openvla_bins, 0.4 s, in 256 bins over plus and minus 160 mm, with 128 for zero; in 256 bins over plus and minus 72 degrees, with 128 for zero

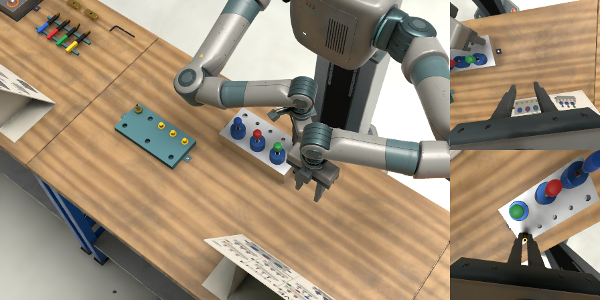R 220 -24 1865, 4 51 86, -21 -84 50, 12. L 226 110 1648, 5 50 86, 78 52 -34, 48. Base. Camera 1701, -4 -50 -86

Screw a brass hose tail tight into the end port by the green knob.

128 128 129 125 86 56 54 128 128 128 128 128 128 96 128 128 128
